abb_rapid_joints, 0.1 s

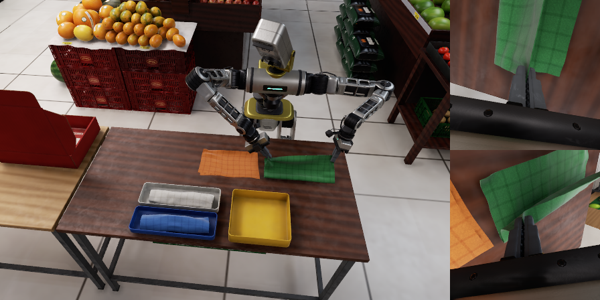R joints 124 28 -139 121 -56 12 56, 380 -11 88, 10 62 -78, -7 79 61, 2. L joints 114 85 -116 128 -90 69 -49, 367 297 88, 23 -20 -95, -97 0 -23, 2. Torso joints 338. Base. Camera 1384 -122 1159, -69 -7 -72, -10 99 0
T_ROB_R: MoveAbsJ [124.5,28.0,-138.9,121.2,-56.5,12.3,55.8], vmax, fine, tool0;
T_ROB_R: g_MoveTo 1.9;
T_ROB_L: MoveAbsJ [114.3,85.0,-116.4,127.7,-89.8,69.4,-49.2], vmax, fine, tool0;
T_ROB_L: g_MoveTo 2.0;
Set_torso [338.3];
Set_base [0.0,0.0,0.0];

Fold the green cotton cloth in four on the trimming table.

T_ROB_R: MoveAbsJ [127.7,22.3,-144.7,124.3,-57.9,4.5,59.5], vmax, fine, tool0;
T_ROB_R: g_MoveTo 0.0;
T_ROB_L: MoveAbsJ [112.4,89.3,-117.4,132.4,-95.7,66.8,-47.5], vmax, fine, tool0;
T_ROB_L: g_MoveTo 0.0;
